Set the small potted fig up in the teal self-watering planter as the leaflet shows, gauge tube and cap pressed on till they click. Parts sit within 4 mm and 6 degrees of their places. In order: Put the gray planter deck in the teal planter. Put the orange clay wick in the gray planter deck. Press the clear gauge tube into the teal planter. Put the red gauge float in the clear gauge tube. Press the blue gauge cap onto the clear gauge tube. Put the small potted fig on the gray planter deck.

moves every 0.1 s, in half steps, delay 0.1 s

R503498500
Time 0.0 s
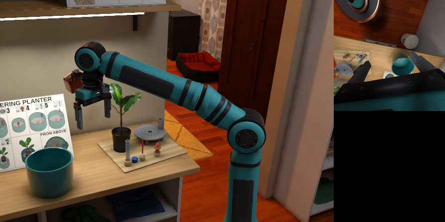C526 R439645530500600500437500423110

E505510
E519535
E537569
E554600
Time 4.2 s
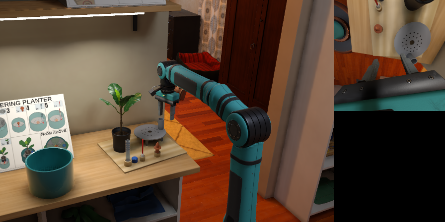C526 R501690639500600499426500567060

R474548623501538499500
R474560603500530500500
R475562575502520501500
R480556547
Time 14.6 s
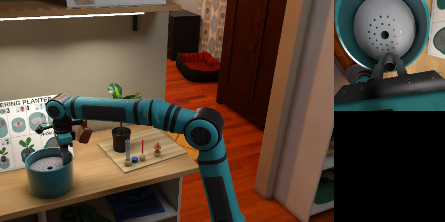C526 R401705560500600500453500588029

R503532499
hold
hold
R502498501
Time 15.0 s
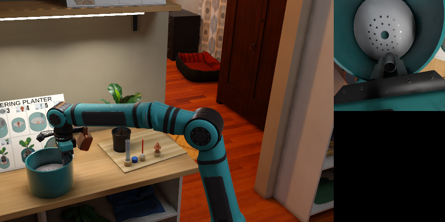C526 R401712560500600500453500588029

hold
hold
hold
R503498499500500500510
R503498499500500500507
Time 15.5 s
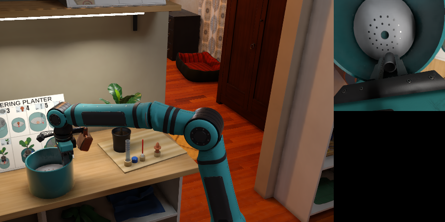C526 R401713560499600500453500588029

hold
hold
R504494502
R504474502
R504448502
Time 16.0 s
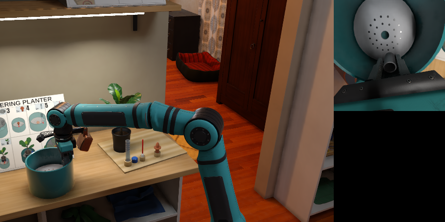C526 R401713560500600500453500588036

R503416499
R504394500
R517388507504492500500
R530394516508484498500
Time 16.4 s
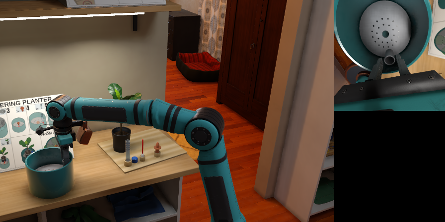C526 R401703560500600500453500588036

R549422527515472497500
R563452536518464497500
R572480540521458497500
R578492542522456496500
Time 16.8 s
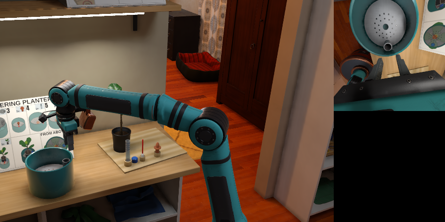C526 R407690563500600506443495582036

R578494543524456496500
R578496542525456496500
R576496543525454497500
R577496542524454497500
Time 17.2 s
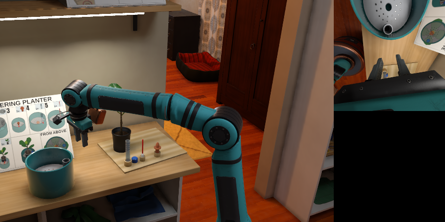C526 R418689570500598518425488565036

R579496543525454496500
R577496543524454496500
R578496543526454497500
R576496541525454497500
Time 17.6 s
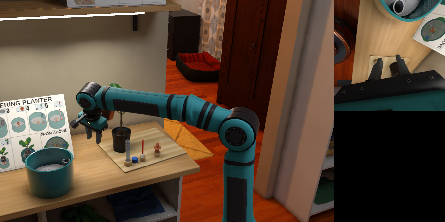C526 R430689576495595529412482543036

R575496541524456497500
R574496541524456496500
R574496541524456496500
R574496539524454496500
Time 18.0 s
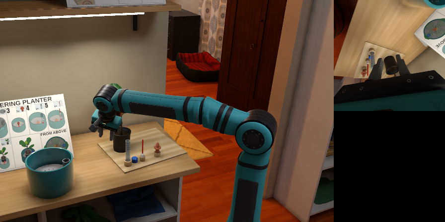C526 R441689583489591540404480518036

R575496539524454497500
R574496538524454497500
R573496537524456496500
R573496538524456496500
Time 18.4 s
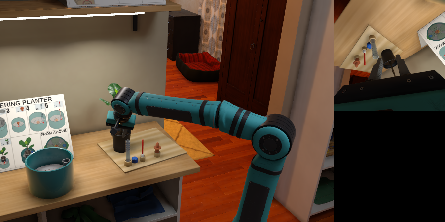C526 R452688589480586546402482492036

R573496537525454498500
R574494537525454497500
R573494536526454497500
R574496536525456496500
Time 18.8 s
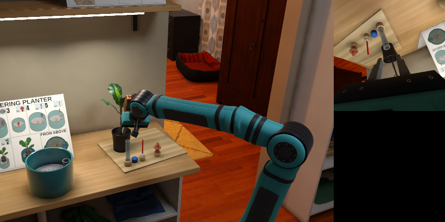C526 R463688595469581551407486466036

R577498539524456495500
R587504541518456491500
R598516543507464485500
R606530544491476477500
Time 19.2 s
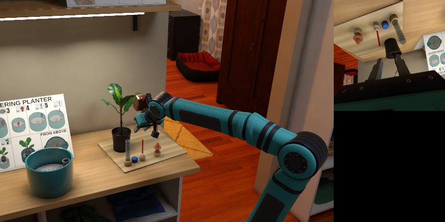C526 R474688601459575551418494443036

R601542542478492473500
R589552537470504470500
R567568535471510473500
R543584536474510476500
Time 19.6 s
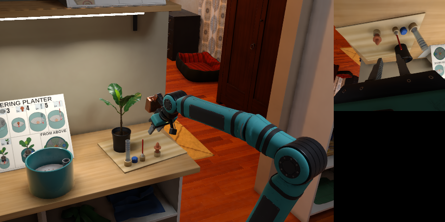C526 R489694608464583542423499436036

R522584533483508483500
R506572528
R501546516
R500524507497502498500
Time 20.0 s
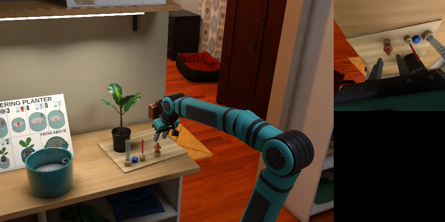C526 R494706613474591533420500440036

hold
hold
R501498498500500500500
hold
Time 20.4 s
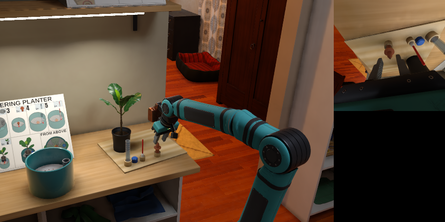C526 R494710614476591532420500440036

hold
hold
R500498497
hold
hold
R500498497
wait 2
R496516505500500500493
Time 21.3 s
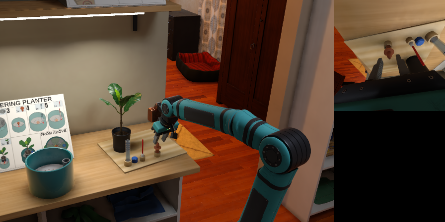C526 R494710614476591532420500440036

R493530510
R490540513500500500493
R490536513
R494524508500500500493
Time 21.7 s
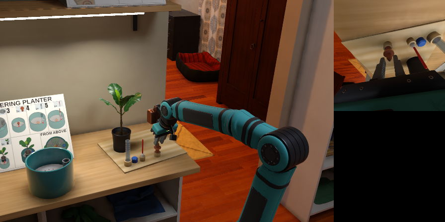C526 R493713615476591532420500440022

hold
R500504500500500500494
hold
R501500498500500500494
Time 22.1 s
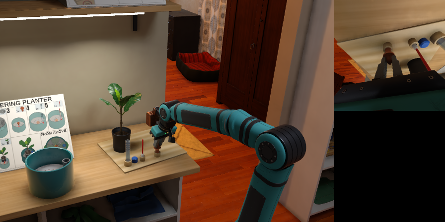C526 R492716616476591532420500440015

R501500498500500500504
R501496498500500500490
R501478498
R501452498
R505422494
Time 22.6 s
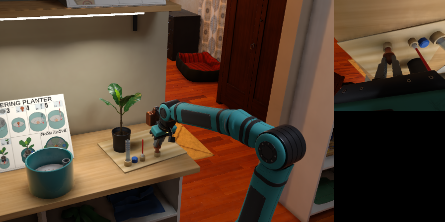C526 R492715616476592532420500440014

R509400484
R510386463502498501500
R505384444502494501500
R476398425500486500500
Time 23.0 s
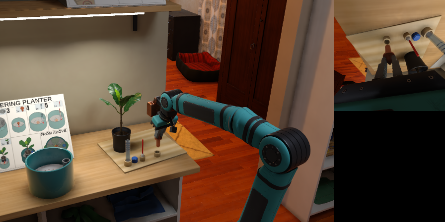C526 R493701613475591532420500440014

R442416414500478500500
R413434409500474500500
R398442407500470500500
R391444406499470501500
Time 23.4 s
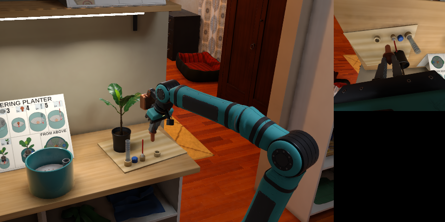C526 R485688601473591530427501432014

R388446406499468501500
R385450408499468501500
R381454411499468501500
R378460413498470501500
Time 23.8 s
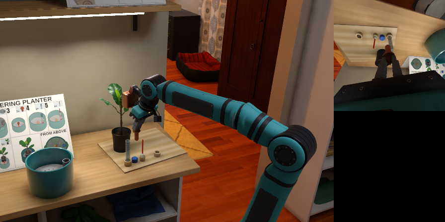C526 R468680587468591526439501421014

R373466417498472501500
R369472422498472501500
R366480426498474501500
R362486430498476501500
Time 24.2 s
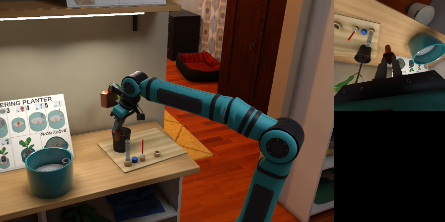C526 R448674575465591520451501413014

R360492435498478501500
R357500442499480503500
R356506448499480503500
R355512452501482502500
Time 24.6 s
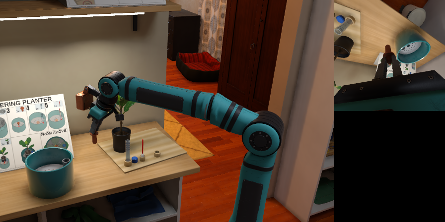C526 R427673565463592516461500408014

R355516455500482500500
R355518456500484500500
R360524458498484501500
R376538463499486503500
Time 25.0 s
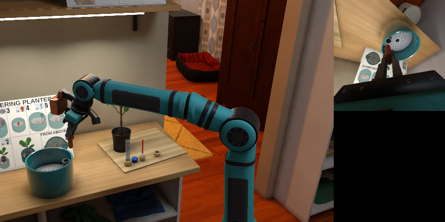C526 R405676558462592512470501405014

R396554469499488502500
R427570477
R455582485
R480584493500498502500
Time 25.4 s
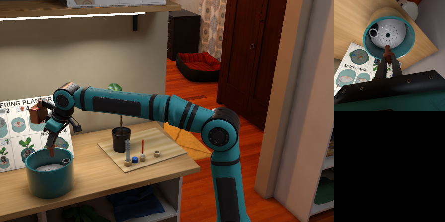C526 R389684554461592510476500403014

R493584498
R500576500
R502564500
R502542500
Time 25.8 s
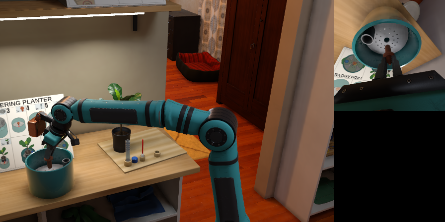C526 R387697553460591510476500403014

hold
hold
hold
hold
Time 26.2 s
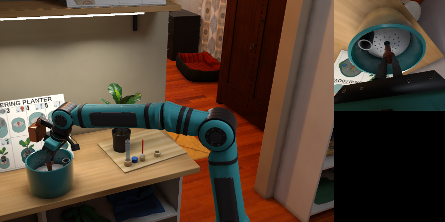C526 R387702553460591510476500403014

hold
hold
R504496501
R505496503
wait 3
R504508501
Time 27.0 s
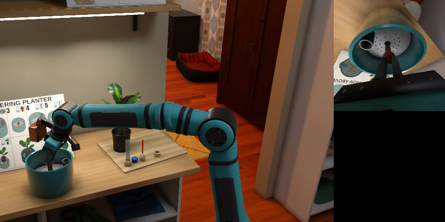C526 R387702553460591510476500403014

R504520501
R504538499
R504552499
R502554500
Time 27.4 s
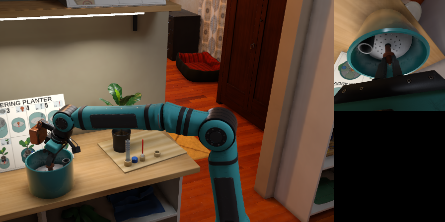C526 R387705553460591510476500403014

R504550501
R502540501
R504532501
hold
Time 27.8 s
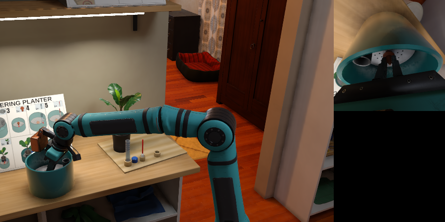C526 R387714553460591510476500403014

hold
R502500500
hold
R502498500
hold
R502498500500500500528
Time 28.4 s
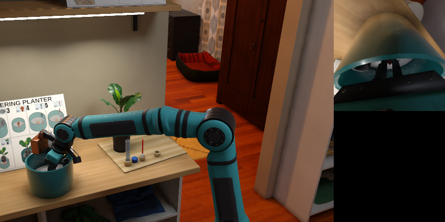C526 R387716553460591510476500403014

hold
hold
hold
R504494501
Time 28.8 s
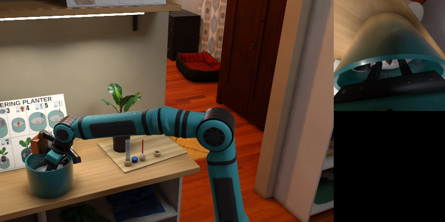C526 R387716553460591510476500403042

R504474501
R504450501
R502422500
R502400501
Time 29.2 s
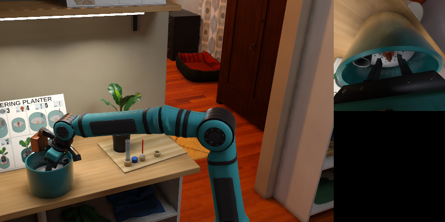C526 R387712553460591510476500403042

R507388502
R516384506500502502500
R544402518502504510500
R574426533506508515500
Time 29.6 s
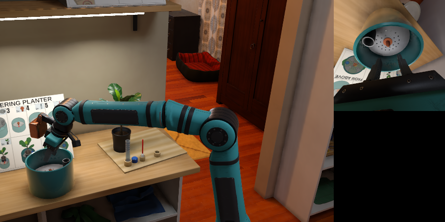C526 R388696554460591510476500403042

R604456546507512521500
R622476553511516524500
R628492557510518526500
R631498558510518526500
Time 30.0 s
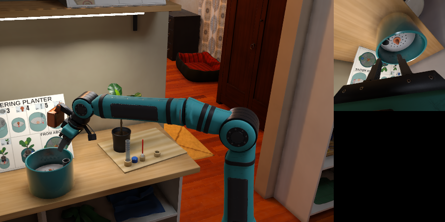C526 R403689561451586516470501405042

R633500559511518526500
R634500558511516526500
R636500557512518525500
R634500557510518524500
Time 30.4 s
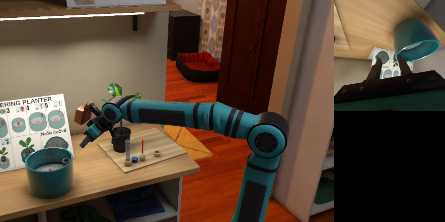C526 R423689570442577525461501408042

R637502558509520520500
R635502558508520516500
R638504559505522511500
R635506558504524507500
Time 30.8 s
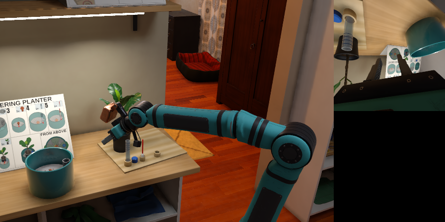C526 R443689579436569535452500412042

R622514562502524503500
R599526564503522501500
R559534557502516499500
R521536544
